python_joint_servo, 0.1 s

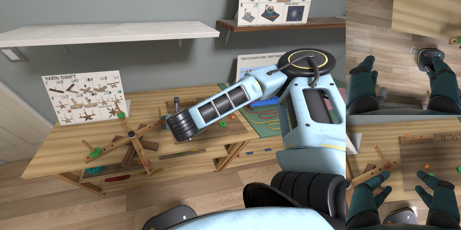R joints 113 42 -117 138 -128 86 25, 447 -147 190, 66 -16 -73, -25 -97 -1, 53, tips 19 -34 131, 19 35 131, -19 34 131, -19 -34 131. L joints 110 80 -91 83 -89 109 -87, 430 517 282, 0 0 -100, 0 -100 0, 112, tips 19 66 131, 19 -66 131, -19 -66 131, -19 66 131. Torso joints 691. Base. Head -19 46. Camera 129 -25 591, 65 -23 -73, -33 -94 0
right.servo_j([1.967, 0.732, -2.035, 2.411, -2.232, 1.498, 0.440])
right.gripper.move(0.053)
right.move_thumb(0.019, -0.034, 0.131)
right.move_index(0.019, 0.035, 0.131)
right.move_middle(-0.019, 0.034, 0.131)
right.move_ring(-0.019, -0.034, 0.131)
left.servo_j([1.920, 1.401, -1.587, 1.445, -1.552, 1.904, -1.523])
left.gripper.move(0.112)
left.move_thumb(0.019, 0.066, 0.131)
left.move_index(0.019, -0.066, 0.131)
left.move_middle(-0.019, -0.066, 0.131)
left.move_ring(-0.019, 0.066, 0.131)
torso.move(0.691)
base.move(0.000, 0.000, 0.000)
head.move(-0.338, 0.811)

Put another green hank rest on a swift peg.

right.servo_j([1.991, 0.879, -2.105, 2.405, -2.231, 1.561, 0.479])
right.move_middle(-0.019, 0.035, 0.132)
left.servo_j([1.922, 1.400, -1.586, 1.444, -1.553, 1.906, -1.524])
head.move(-0.339, 0.811)
